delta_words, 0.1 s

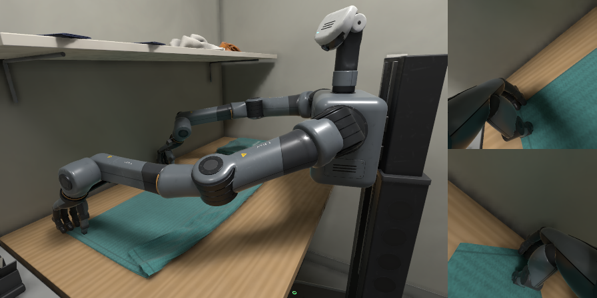R -287 434 1107, 0 100 0, -85 0 53, 35, tips 17 21 123, 26 72 125, 6 73 125, -15 73 121. L -449 434 637, 0 100 0, 85 0 -53, 35, tips 17 -21 124, 26 -73 124, 6 -73 124, -15 -73 121. Base. Camera 1251, -1 31 95, 100 3 0

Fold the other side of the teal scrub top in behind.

R down 4 tipaway 0 open 1t500499500i500500500m500500500r500500500 L left 1 down 3 tipaway 0 open 1t499500499i500501500m500500500r500500500 B500500500
